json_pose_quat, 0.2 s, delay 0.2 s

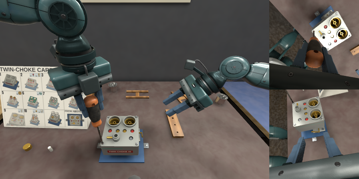R 415 -118 219, 1 72 -70, 100 0 1, 43. L 338 108 293, 0 0 -100, 62 -79 0, 31. Base. Head 0 37. Camera 116 0 520, 80 0 -60, 0 -100 0
{"right": {"position": [0.415, -0.118, 0.219], "rotation": [0.272, -0.650, -0.653, -0.278], "gripper": 0.043}, "left": {"position": [0.338, 0.108, 0.293], "rotation": [0.001, -0.945, -0.328, 0.001], "gripper": 0.031}, "base": [0.000, 0.000, 0.000], "head": [-0.002, 0.646]}

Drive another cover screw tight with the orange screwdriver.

{"left": {"position": [0.338, 0.108, 0.289], "rotation": [0.001, -0.961, -0.276, 0.001], "gripper": 0.000}}
